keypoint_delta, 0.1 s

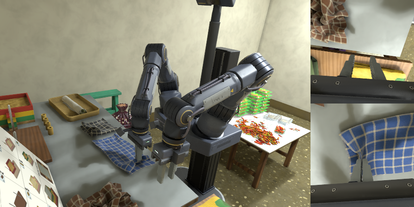R -29 574 764, 0 100 0, -60 0 80, 2. L 69 477 544, -7 100 -5, 80 9 59, 34. Base. Camera 1390, 3 39 92, 100 -7 0

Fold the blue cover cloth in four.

R501505500497501506502500499 L500500500 B500500500
